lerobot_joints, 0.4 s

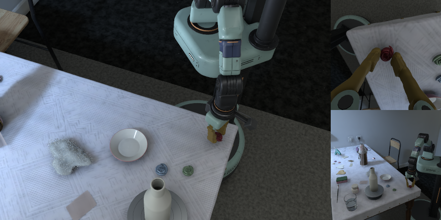R joints -70 47 94 0 39 139, 174 310 35, 0 0 -100, 93 36 0, 23. Torso joints 660. Camera 564 754 950, -26 -52 -82, -91 42 2
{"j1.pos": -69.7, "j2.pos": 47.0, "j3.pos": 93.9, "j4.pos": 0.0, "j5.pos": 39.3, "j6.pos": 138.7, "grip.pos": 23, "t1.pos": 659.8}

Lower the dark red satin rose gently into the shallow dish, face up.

{"j1.pos": -57.2, "j2.pos": 44.5, "j3.pos": 88.6, "j4.pos": -1.5, "j5.pos": 46.7, "j6.pos": 112.7, "grip.pos": 20, "t1.pos": 659.8}
